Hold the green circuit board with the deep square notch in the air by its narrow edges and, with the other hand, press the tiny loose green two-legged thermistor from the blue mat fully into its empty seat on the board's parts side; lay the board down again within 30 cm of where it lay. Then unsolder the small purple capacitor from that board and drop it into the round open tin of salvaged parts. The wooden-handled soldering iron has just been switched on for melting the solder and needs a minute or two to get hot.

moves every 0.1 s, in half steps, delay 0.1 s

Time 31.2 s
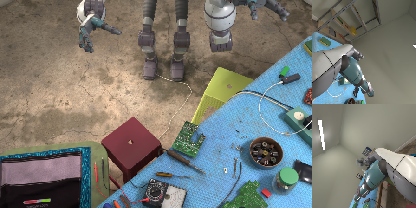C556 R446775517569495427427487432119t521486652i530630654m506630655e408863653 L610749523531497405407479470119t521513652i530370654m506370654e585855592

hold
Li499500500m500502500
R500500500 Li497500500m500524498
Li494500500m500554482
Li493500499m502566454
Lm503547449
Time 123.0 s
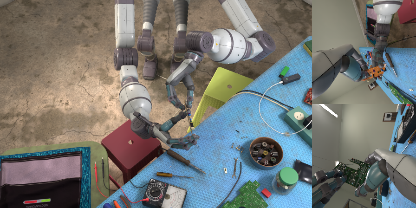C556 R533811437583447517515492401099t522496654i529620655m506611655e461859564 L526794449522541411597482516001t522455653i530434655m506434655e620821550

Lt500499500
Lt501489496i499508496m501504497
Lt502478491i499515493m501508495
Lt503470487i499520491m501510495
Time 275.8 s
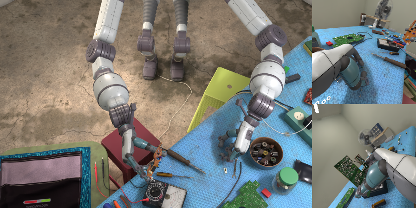C556 R498814396583520447450484415072t520493654i522620655m507551638e432836553 L565845425432573495493500600012t524464633i526419635m509446593e636824561

L502506488
L504504491
L501500494
L501500496
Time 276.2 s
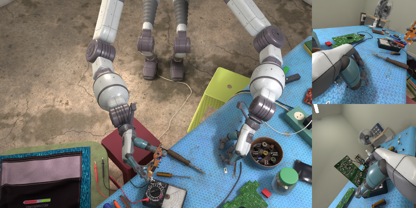C556 R498814396583520447450484415072t520493654i522620655m507551638e432836553 L566846423432573496493500600012t524464633i526419635m509446593e634824560

hold
hold
hold
L500500500500502500500t500497500i500503500
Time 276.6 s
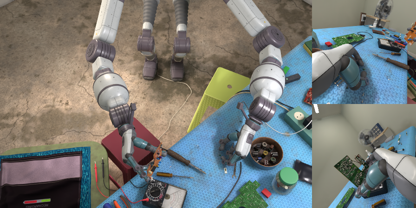C556 R498814396583520447450484415072t520493654i522620655m507551638e432836553 L566846422432573496493500600012t524464633i526419635m509446593e634824560

L499502496500506500500t500497499i500502499m500500499
L497504493500508500500t500498500i500501500m499500500
L497504491500508500500t500501500
L501504494t500499499i500502499m500500498
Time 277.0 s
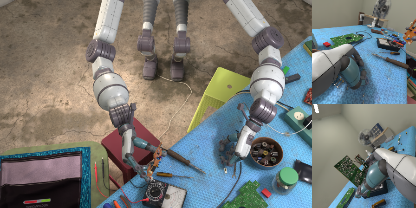C556 R498814396583520447450484415072t520493654i522620655m507551638e432836553 L565847422432573499498500600008t524462633i526421635m508446592e631824558

L500506498500502500500t500498499i500503499m501500496
L500508500t500501500i500500501m500500501
L500508500t500499500i500501500m500500501
L500510500t500498500i500502500m500500497
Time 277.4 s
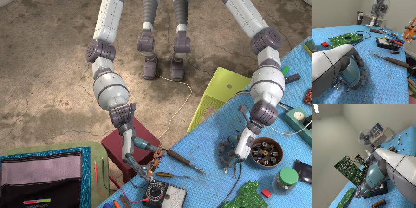C556 R498814396583520447450484415072t520493654i522620655m507551638e432836553 L565848421432573500499500600007t524461632i526422635m508446591e630824558

L500500500t500500501i500500501m500500501
Li500499501
Lt499501501
hold
